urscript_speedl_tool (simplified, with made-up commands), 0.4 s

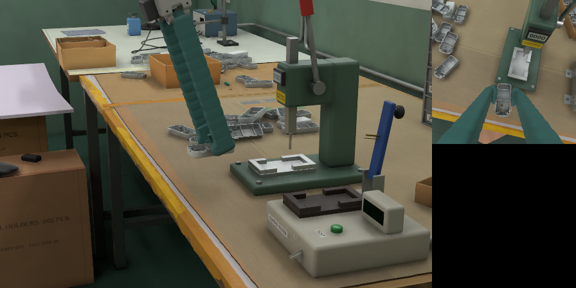R -7 379 1265, 28 95 13, 41 0 -91, 40. Camera 1220, 0 30 96, 100 1 0

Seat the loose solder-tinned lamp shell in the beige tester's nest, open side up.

speedl(in_tool([-0.001, 0.015, -0.004, -0.03, 0.00, 0.10]), a=5)
rq_move(206)
